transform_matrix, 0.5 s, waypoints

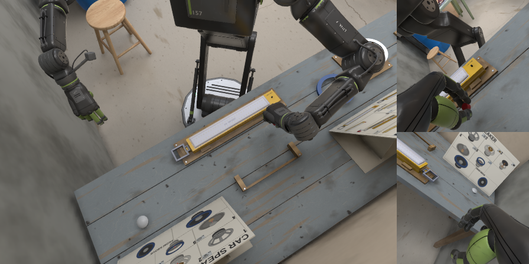R 461 -332 156, -1 0 -100, 71 70 0, 42, tips 15 18 124, 23 75 125, 6 75 125, -10 41 66, -21 39 60. L 325 288 81, 0 0 -100, 80 60 0, 7, tips 15 -34 125, 23 -55 126, 6 -57 125, -10 -42 56, -22 -42 51. Base. Camera 743 180 951, -34 -17 -93, -25 96 -8
right matrix: -0.703 0.711 -0.005 0.461 0.711 0.704 0.004 -0.332 0.007 -0.001 -1.000 0.156; gripper: 0.042; thumb: 0.015 0.018 0.124; index: 0.023 0.075 0.125; middle: 0.006 0.075 0.125; ring: -0.010 0.041 0.066; little: -0.021 0.039 0.060
left matrix: -0.599 0.801 0.002 0.325 0.801 0.599 0.004 0.288 0.002 0.004 -1.000 0.081; gripper: 0.007; thumb: 0.015 -0.034 0.125; index: 0.023 -0.055 0.126; middle: 0.006 -0.057 0.125; ring: -0.010 -0.042 0.056; little: -0.022 -0.042 0.051
base: 0.000 0.000 0.000

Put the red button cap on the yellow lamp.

right matrix: -0.703 0.711 -0.005 0.461 0.711 0.703 0.004 -0.332 0.006 -0.001 -1.000 0.156
left matrix: -0.606 0.796 0.001 0.237 0.796 0.606 -0.004 0.251 -0.004 -0.002 -1.000 0.103; gripper: 0.000; thumb: 0.016 -0.047 0.121; index: 0.022 -0.049 0.123; middle: 0.006 -0.050 0.122; ring: -0.011 -0.043 0.056; little: -0.021 -0.041 0.052
